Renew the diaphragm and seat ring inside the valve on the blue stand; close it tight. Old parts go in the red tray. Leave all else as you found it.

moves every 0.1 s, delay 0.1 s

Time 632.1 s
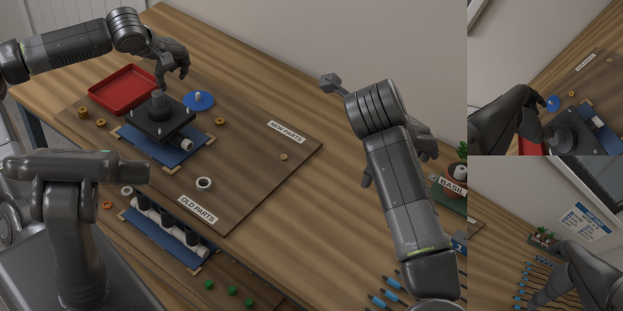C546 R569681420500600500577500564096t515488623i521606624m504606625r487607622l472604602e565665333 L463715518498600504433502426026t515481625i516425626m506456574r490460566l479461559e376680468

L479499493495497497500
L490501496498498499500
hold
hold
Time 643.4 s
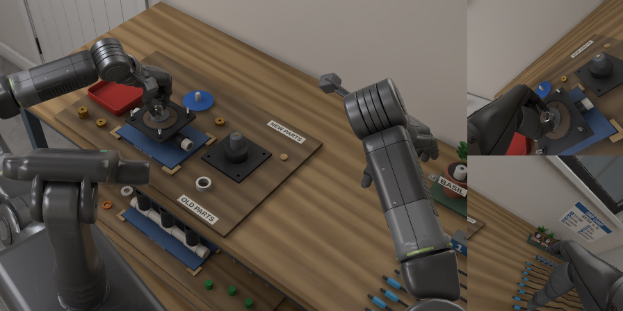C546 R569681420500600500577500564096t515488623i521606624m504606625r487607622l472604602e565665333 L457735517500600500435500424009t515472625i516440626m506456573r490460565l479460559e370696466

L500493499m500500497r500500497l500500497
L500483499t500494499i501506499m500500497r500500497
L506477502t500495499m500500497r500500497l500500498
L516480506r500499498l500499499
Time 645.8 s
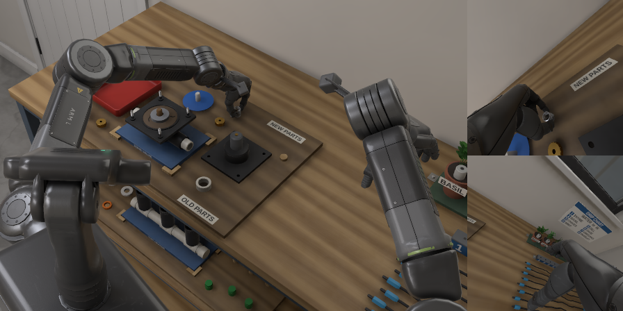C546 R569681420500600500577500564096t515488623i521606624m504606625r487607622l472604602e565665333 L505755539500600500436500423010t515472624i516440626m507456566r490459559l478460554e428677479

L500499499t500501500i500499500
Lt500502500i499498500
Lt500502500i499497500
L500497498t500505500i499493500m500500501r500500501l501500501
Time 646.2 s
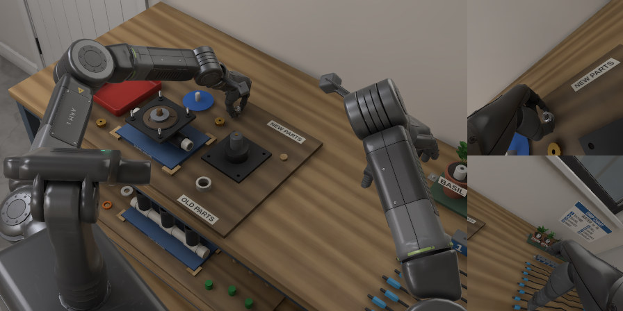C546 R569681420500600500577500564096t515488623i521606624m504606625r487607622l472604602e565665333 L505756539500600500437500422013t515474625i515438626m507456565r490459558l478459553e429677479

L500490498t500510500i500487499m500499503r500502503l501502503
L498482498t500514500i500484499m500500504r500502503
L490470494t500513500i500486500m499500504r500502503l501502503
L479461489t500506500i500492500m499501505r500500502l500500502
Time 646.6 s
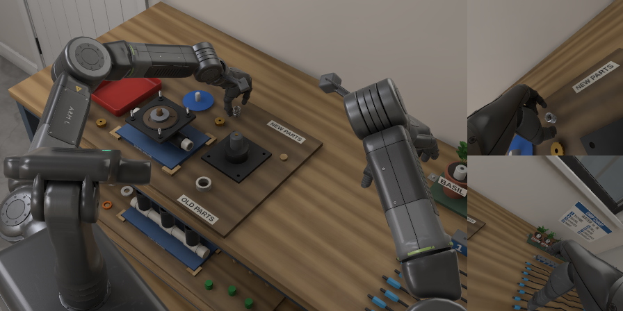C546 R569681420500600500577500564096t515488623i521606624m504606625r487607622l472604602e565665333 L504750538500600500437500423035t515488625i515421625m507456569r490461561l479462556e426674479

L467458484t500501500m500501504r500500502l500500502
L458462480m500500503r500500502
L453467478r500500502l501500502
L451470477499501500500m500500501
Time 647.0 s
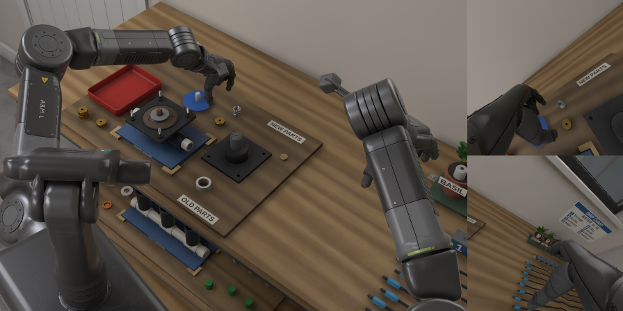C546 R569681420500600500577500564096t515488623i521606624m504606625r487607622l472604602e565665333 L489735531500600501437501422037t515489625i515418625m506456574r490461564l479462558e406667475

L449475476r500499502
L448479475l500499501
L448486475e441539485
L450493476e448557486
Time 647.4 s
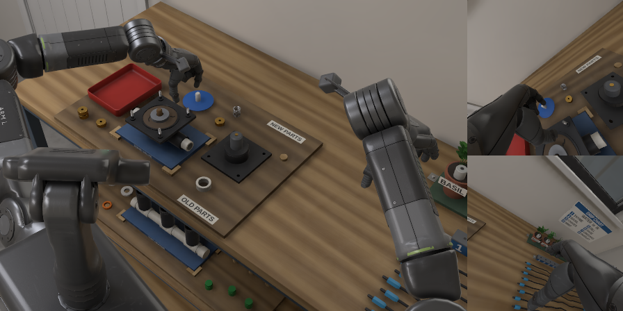C546 R569681420500600500577500564096t515488623i521606624m504606625r487607622l472604602e565665333 L471727523501600500436501423037t515489625i515418625m506456574r490460566l479461559e387670471

L462506481
L476514487
L490513493
L497505497
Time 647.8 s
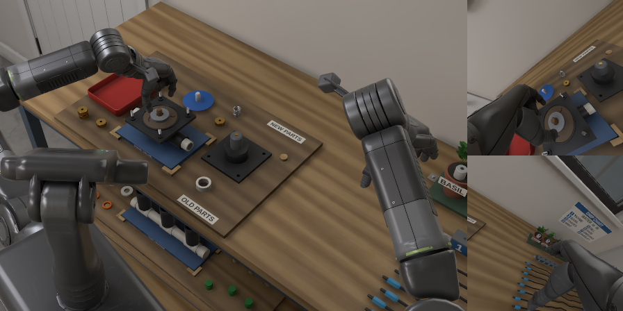C546 R569681420500600500577500564096t515488623i521606624m504606625r487607622l472604602e565665333 L458730517501600500436500423037t515489625i515418625m506457574r490460566l479461560e371691466

hold
hold
hold
hold
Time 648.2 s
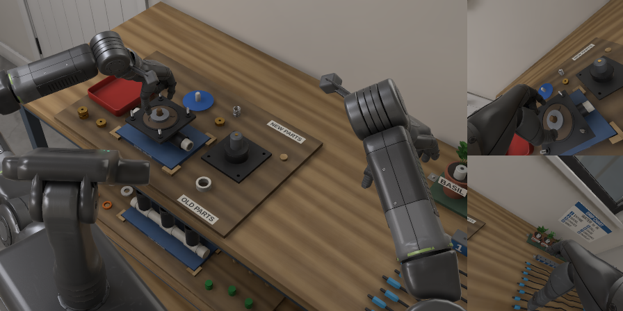C546 R569681420500600500577500564096t515488623i521606624m504606625r487607622l472604602e565665333 L458731517500600500436500423037t515489625i515418625m506457574r490460566l479461560e371693466

L499509499
L498519498501501500500
L498522498
L499517498
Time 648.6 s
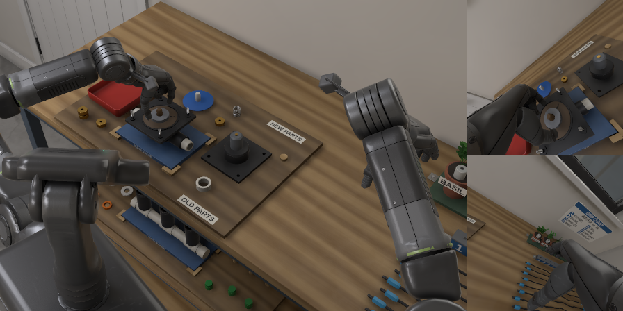C546 R569681420500600500577500564096t515488623i521606624m504606625r487607622l472604602e565665333 L457737517500600500435500424037t515489625i515418625m506457574r490460566l479461560e370697465

L500509499
hold
hold
hold
Lt500498500i500503500
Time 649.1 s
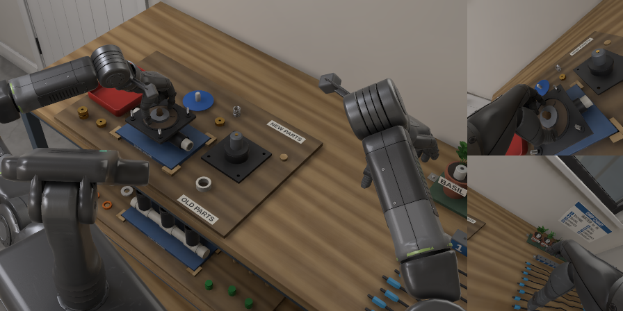C546 R569681420500600500577500564096t515488623i521606624m504606625r487607622l472604602e565665333 L457739517500600501435501424037t515489625i515418625m506457574r490460566l479461560e370697465

Lt500496500i500505500
hold
Li500505500
Lt500496500i500505500
Lt500496500i500505500
Lt500496500i500506500
Lt500496500
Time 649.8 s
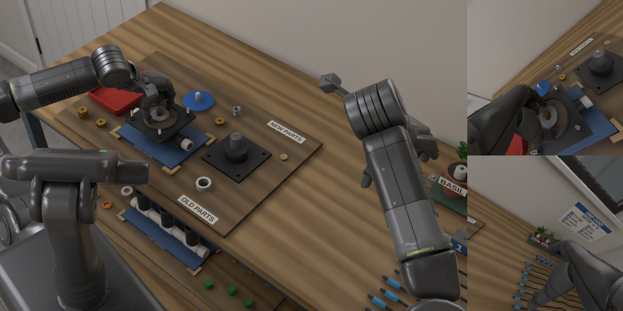C546 R569681420500600500577500564096t515488623i521606624m504606625r487607622l472604602e565665333 L457739517500600501435501424031t515486625i514424626m506457574r490460566l479461560e370697465

Lt500495500i501506500
Li501506500
Lt500494500i500506500
Lt500496499i500505499
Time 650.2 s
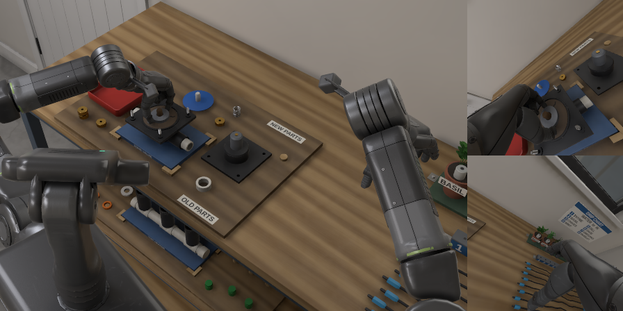C546 R569681420500600500577500564096t515488623i521606624m504606625r487607622l472604602e565665333 L457739517501600501435501424028t515484625i515426626m506457574r490460566l479461560e370697465

Lt500492498i501508498m500500497r500500497l500500497
Ll501500497
L500500498t501491499i501509499m500500497r500500497
L500497498m500500497r500500497l501499498
L500492498
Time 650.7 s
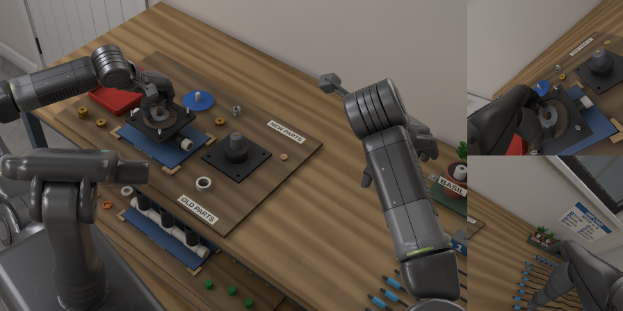C546 R569681420500600500577500564096t515488623i521606624m504606625r487607622l472604602e565665333 L457739517500600500436501424027t515483624i515427626m506457570r490460562l479460556e370697465

L500482499m500500497r500500497l500500498
L501474500t501495500i501507499m500500497r500499497l500500498
L505473506i501506499m500499498r500499498
L510480514r500499500
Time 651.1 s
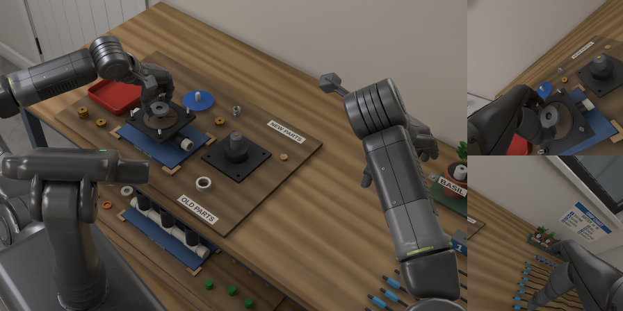C546 R569681420500600500577500564096t515488623i521606624m504606625r487607622l472604602e565665333 L458731518500600500435500424027t515484625i515427626m506456567r490459559l479460554e371693466

L517494527t500494499i501505499m500500501l500500501
L524508537
L527518543
L528523543500500500500
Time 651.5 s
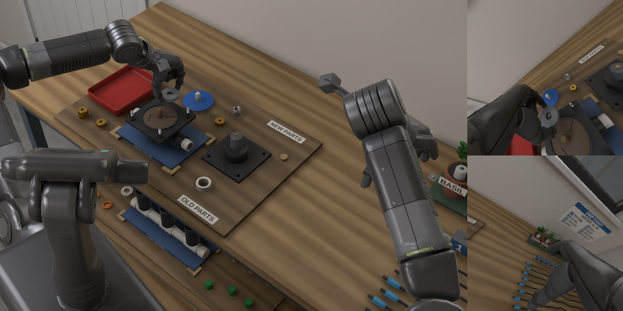C546 R569681420500600500577500564096t515488623i521606624m504606625r487607622l472604602e565665333 L466733531500600500435499424027t515483624i515427625m506456568r490459560l478460554e384674471

L527526542i500506499
L525526539t500493499i500507499
L520522533t501492499i501508499m500500499l500500499
L515517524m500500498r500499499l500499499
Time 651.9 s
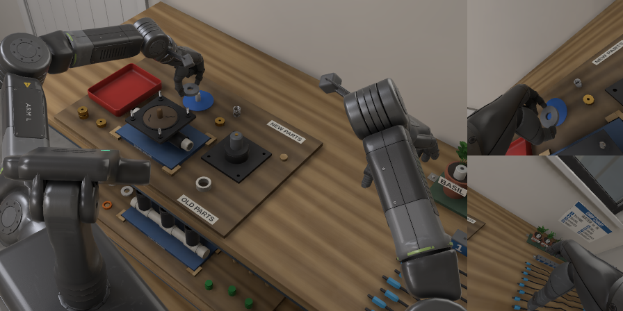C546 R569681420500600500577500564096t515488623i521606624m504606625r487607622l472604602e565665333 L476743547499600499435499424027t515483624i515427625m506456567r490459560l478460554e405673478

L508509513r499499498l500499498
Lt500492499m500499498
hold
Lt500495500i500505499m500500501l501500500
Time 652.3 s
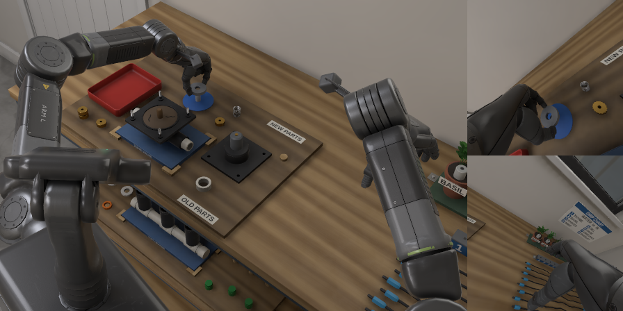C546 R569681420500600500577500564096t515488623i521606624m504606625r487607622l472604602e565665333 L478745551500600500435499424027t515483624i515427626m506455565r490458558l478459553e409676479

Lr500501501l501501501
L500502500m500501502r500501502l501501502
L499506501
L499511501
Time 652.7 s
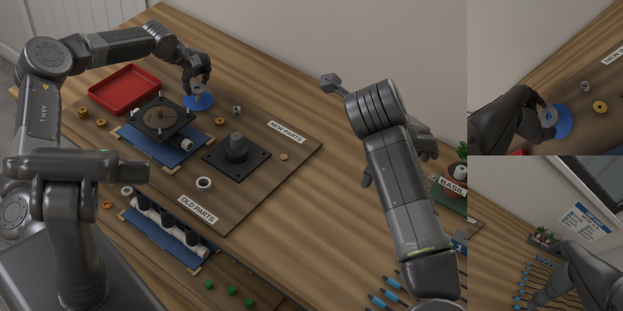C546 R569681420500600500577500564096t515488623i521606624m504606625r487607622l472604602e565665333 L478746551500600500435500424028t515484625i515427625m506456567r490459559l479460554e409676479

L499514500
L500516499
L500516499
L500512498e508502502
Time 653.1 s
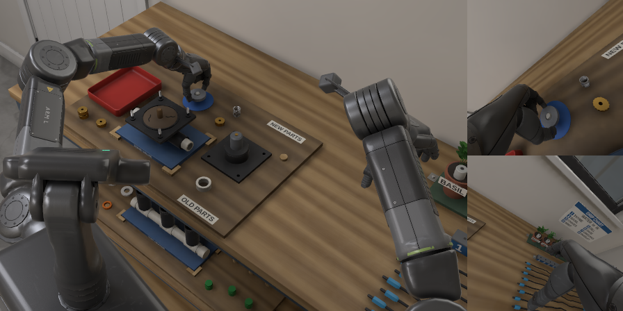C546 R569681420500600500577500564096t515488623i521606624m504606625r487607622l472604602e565665333 L478753551500600500435500424027t515484625i515427625m506456567r490459560l479460554e411679480

L500506498
hold
hold
hold
L499500499500499500500t500497500i500503500
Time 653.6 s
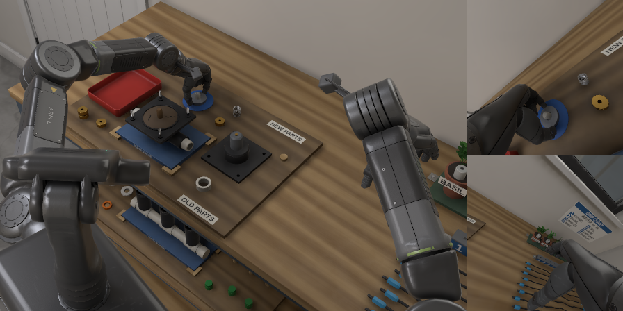C546 R569681420500600500577500564096t515488623i521606624m504606625r487607622l472604602e565665333 L478755551500600500435500424027t515484625i514427625m506456567r490459560l479460554e412679480

Lt500499500i500500501
L499500499500499500500t500501500i500499500
Lt500502500i500498500
Lt500503500i500498499
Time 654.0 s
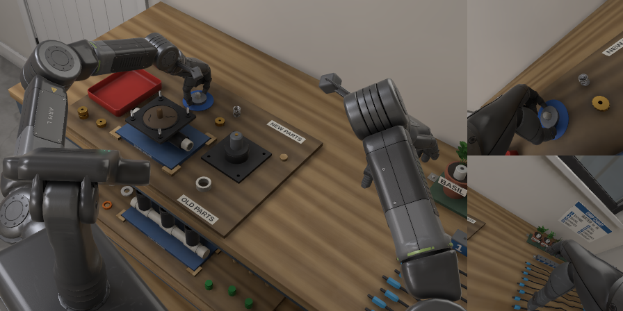C546 R569681420500600500577500564096t515488623i521606624m504606625r487607622l472604602e565665333 L478755552500600500436500423029t515485625i514426626m506456567r490459560l479460554e412679480

L499498498t500503500i500497500
L499485498t500507500i500491500m500500503r500500502l500500502
L499471497i501490500m500500505l500501503
L495463490t501501500i501495500m500500505r500500502
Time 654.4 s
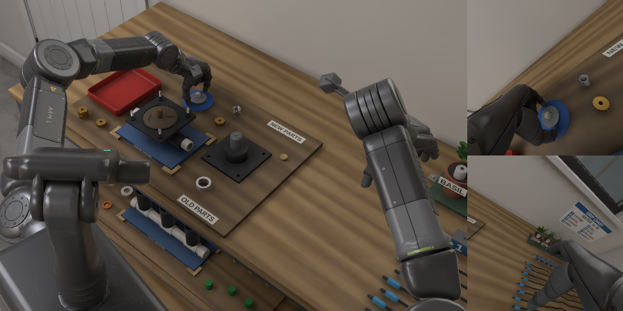C546 R569681420500600500577500564096t515488623i521606624m504606625r487607622l472604602e565665333 L478750552500600500436500423039t515491625i514418625m506457570r490459562l478460556e411676479

L489465479m500500504r500500502l501501503
L482469469t500497500i500501500r500500502
L477471462i500501500r500500502
L474473457r500500502
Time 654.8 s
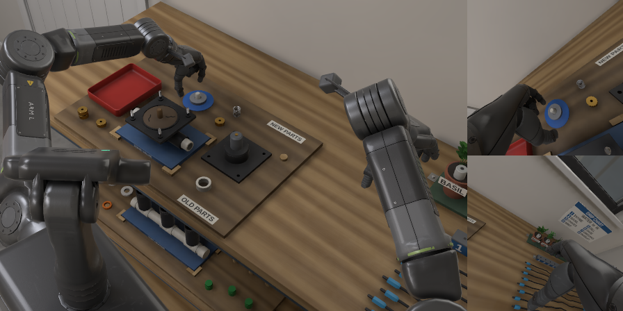C546 R569681420500600500577500564096t515488623i521606624m504606625r487607622l472604602e565665333 L473739543500600500436500423038t515489625i515417625m506457574r490459564l479461559e402670476

L473476455
L473479454r500501501
L474484455e451535484
L478491462e461554490
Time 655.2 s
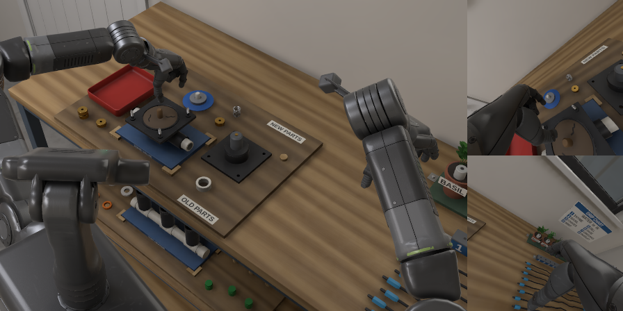C546 R569681420500600500577500564096t515488623i521606624m504606625r487607622l472604602e565665333 L463730526501600501436501423037t515489625i515418625m506457574r490459566l479461559e382671468

L484498472499501501500
L492501485
hold
L499499498500500501500
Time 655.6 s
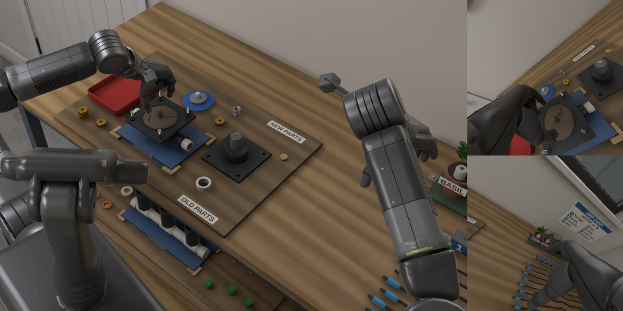C546 R569681420500600500577500564096t515488623i521606624m504606625r487607622l472604602e565665333 L458730517500600500436500423037t515489625i515418625m506457574r490460566l479461559e371691466

hold
hold
hold
hold
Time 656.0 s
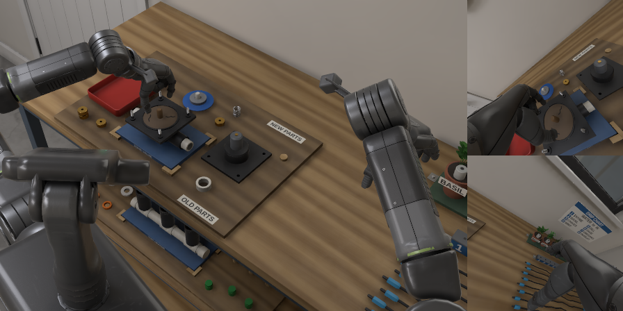C546 R569681420500600500577500564096t515488623i521606624m504606625r487607622l472604602e565665333 L457730517500600500436500423037t515489625i515418625m506457574r490460566l479461559e371692466

L500508498t500498500i500503500
L500517498t500493500i500508500
L499520498t500489500i500512500
L499515499t500489500i500507500
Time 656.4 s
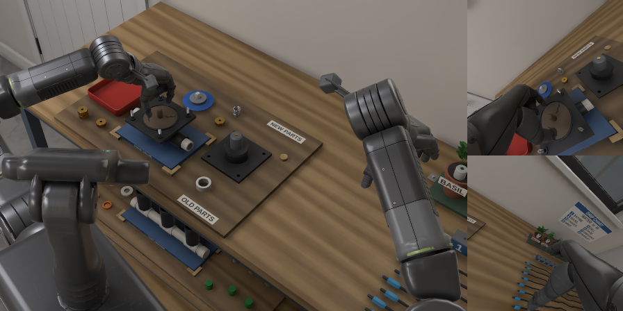C546 R569681420500600500577500564096t515488623i521606624m504606625r487607622l472604602e565665333 L457735517500600500436500423027t515483625i515425625m506457574r490460566l479461559e371699466

L500508498t500496500i500505500
Li500501500
L500499498t501491498i501511498m500500499r500500499
Lt500498500i500502500m500500501r500500501
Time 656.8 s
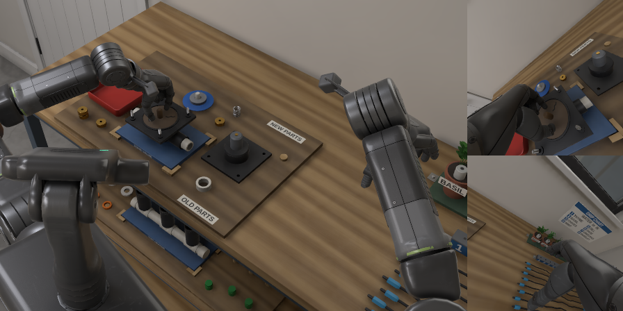C546 R569681420500600500577500564096t515488623i521606624m504606625r487607622l472604602e565665333 L457737516500600500436500423018t515476625i516431625m506457574r490460566l479461559e371702465

Lt501490498i501509498m500500499r500500499l500499499
Lt500498501i499501501m500500501r500500501l500500501
Lt500497500i500502500l500500501
Lt499498501i499501501
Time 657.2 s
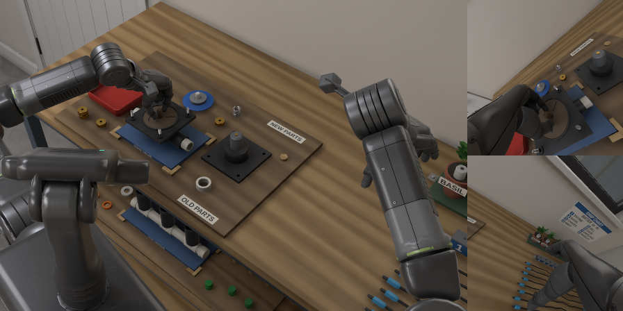C546 R569681420500600500577500564096t515488623i521606624m504606625r487607622l472604602e565665333 L457738517500600500436500423009t515470624i515436625m507457574r490460566l479461560e371702465

Lt499496500i500504500
Lt500495500
Lt500495500i500505500
Lt500495500
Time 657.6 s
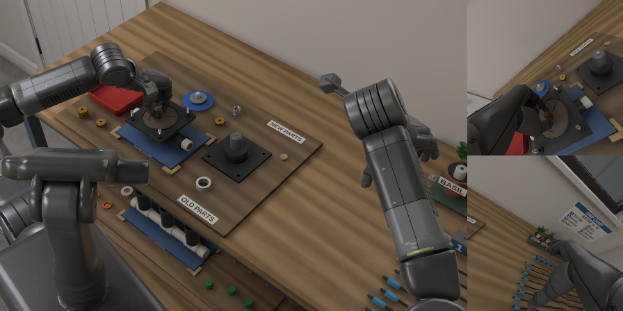C546 R569681420500600500577500564096t515488623i521606624m504606625r487607622l472604602e565665333 L457737516500600500436500423004t515466625i515439626m507457574r490460566l479461560e371702465

Lt500497499i500503499r500500499l500500499
Lt501491497i501508497m500500497r500500497l500499498
Lt501486495i502513495l501500497
L500496499m500500497r500500497l501499497
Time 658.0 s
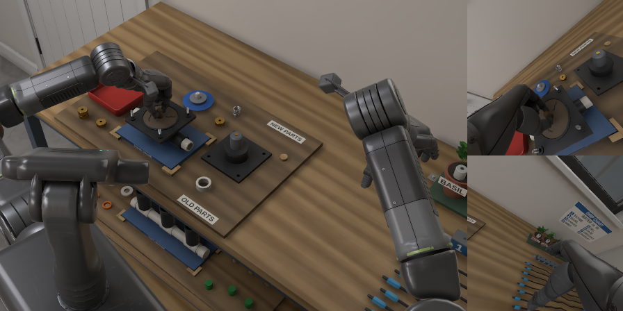C546 R569681420500600500577500564096t515488623i521606624m504606625r487607622l472604602e565665333 L457737517500600500436500423001t515465624i516441625m507457572r490460564l478461558e371702465

L500490499t501486495i502514495m500500497r500500497
L498481503t501488496i502512496m500500497r500500497l501499498
L494472511t501493498i501508498m500500497r500500497l500500498
L488472524t501494498i501506498m500500497l500500498
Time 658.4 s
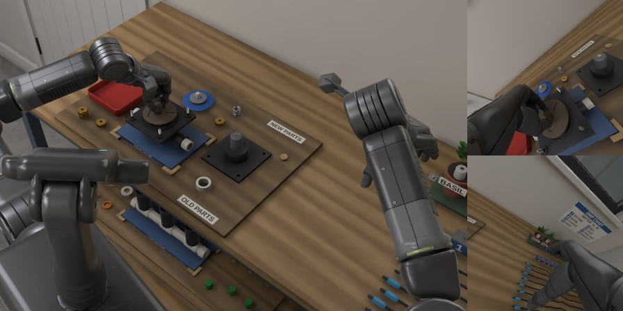C546 R569681420500600500577500564096t515488623i521606624m504606625r487607622l472604602e565665333 L456732518500600500436500423001t515464624i516440625m507456569r490460561l479460555e370696466

L481480538m500500497r500499498l500500498
L476492547m500500497l500499498
L474500551t501492498i501508498m500499498r500499498
L474508551t501491497i501509497m500499498r500499498l500499499
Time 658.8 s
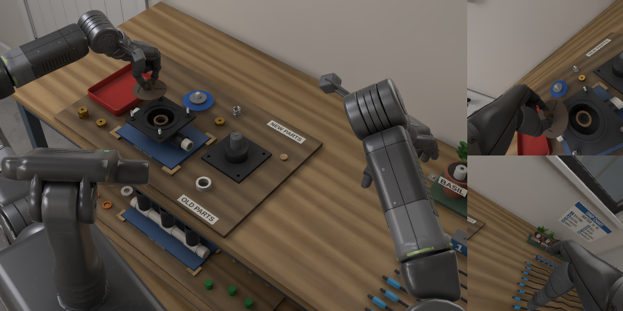C546 R569681420500600500577500564096t515488623i521606624m504606625r487607622l472604602e565665333 L447727536500600500436500423002t515465624i516440625m507456565r490459558l478459553e373682466

L475512550t501489497i502511497m500499498l500499499
L476517549t501488496i502512496r500499499
L477521546t501487496i502513496r500499499
L480524538t501486495i502514495l500500499
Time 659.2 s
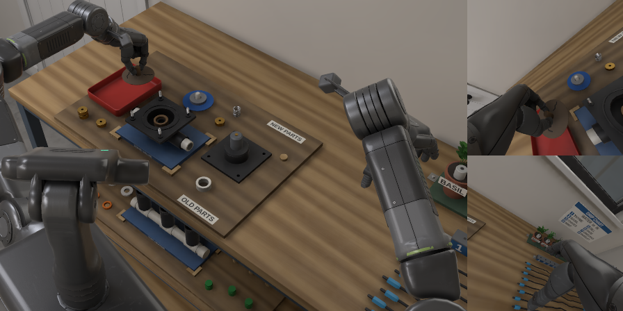C546 R569681420500600500577500564096t515488623i521606624m504606625r487607622l472604602e565665333 L439733553500600499436500423002t515465624i516441625m507455563r490458557l478458552e380677469

L485525527
L491519514m500500499
L496509505t502486496
Lt502489497i502512496
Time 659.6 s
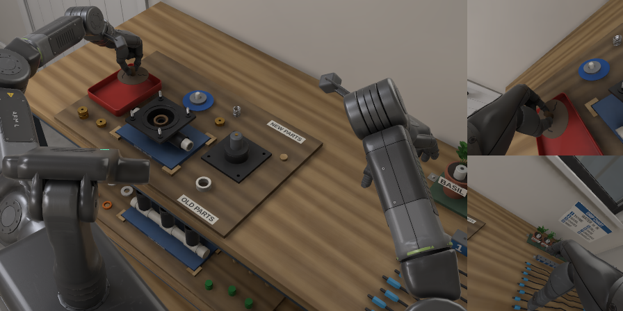C546 R569681420500600500577500564096t515488623i521606624m504606625r487607622l472604602e565665333 L434742564500600500436500423002t515464624i516441625m507455563r490457556l478458551e389681475

Lt501493498i501507498r499499499
Lt501494498i501506498m500500501r499500500l501500501
L500500498m500500502r500500501
L501506498
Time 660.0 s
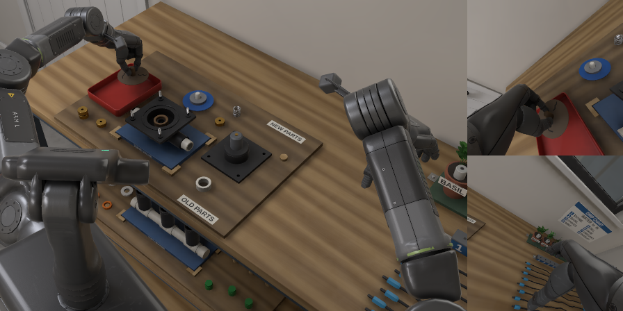C546 R569681420500600500577500564096t515488623i521606624m504606625r487607622l472604602e565665333 L434742564500600500436500423003t515465624i516441625m507455563r490457557l478458551e389681475

L501513498500501500500
L501518498
L500519498
L500516498
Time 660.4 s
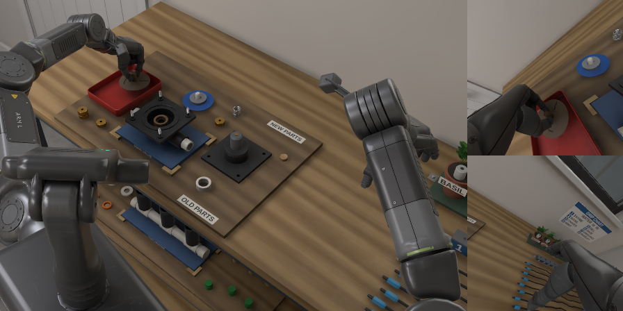C546 R569681420500600500577500564096t515488623i521606624m504606625r487607622l472604602e565665333 L434748564500600500435500424003t515465624i516441625m507455564r490457557l478458552e390682475

L500511498
hold
L500500499
hold
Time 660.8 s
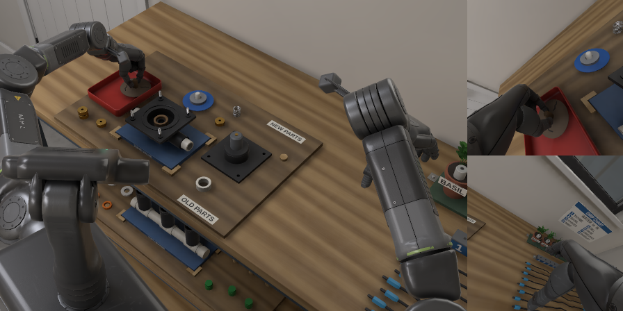C546 R569681420500600500577500564096t515488623i521606624m504606625r487607622l472604602e565665333 L434753564500600500435500424003t515465624i516441625m507455564r490457557l478458552e391684476

hold
hold
L500498498500499500500t500497499i500503499
Lt500499500i500501500
L500498498500499500500t500501500i500499500
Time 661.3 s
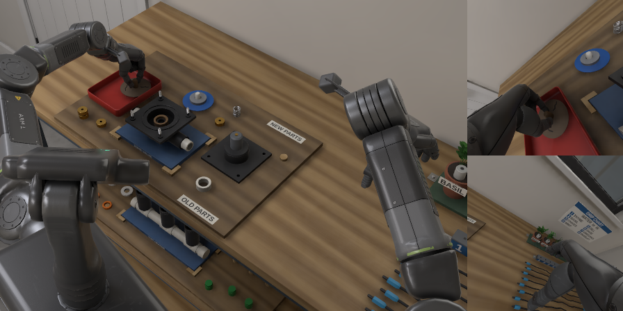C546 R569681420500600500577500564096t515488623i521606624m504606625r487607622l472604602e565665333 L434753564500600500436500423003t515465624i516440625m507455564r490457557l478458552e391684476

Lt500502500i500498500
Lt500502500i500498500
L500497498t500503500i499497500
L500489498t500508500i499493500m500500502r500500502l500501501
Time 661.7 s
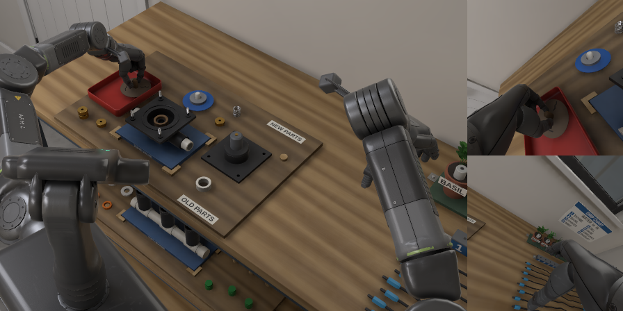C546 R569681420500600500577500564096t515488623i521606624m504606625r487607622l472604602e565665333 L434753564500600500436500423006t515467624i516438625m507455564r490457557l478458552e391684476

L501481497m500501506r500503504l501502505
L505473489r500503504l500501504
L511471479m499499504r500500502l500501502
L518469469m499500502r500500502l500500502
